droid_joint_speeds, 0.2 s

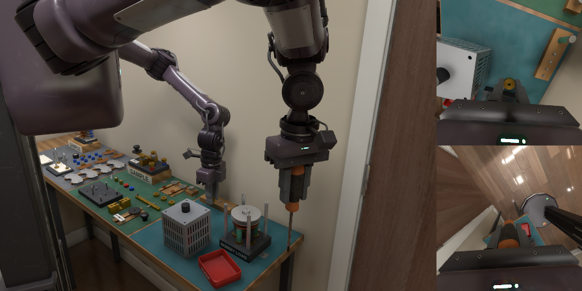R joints 115 53 -127 115 -69 7 -123, 431 -250 334, 0 0 -100, -100 -1 0, 29. L joints 62 38 -102 94 -61 -24 92, 392 158 109, 0 0 -100, 76 65 0, 23. Torso joints 944. Base. Camera 116 -721 647, 30 88 -36, 94 -33 -1

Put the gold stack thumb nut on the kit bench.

[0.00, 0.00, 0.00, 0.00, 0.00, 0.00, 0.00, 1.00, -0.08, 0.38, -0.35, 0.03, 0.55, 0.02, -1.40, 1.00, 0.000, 0.000, 0.000, 0.00]
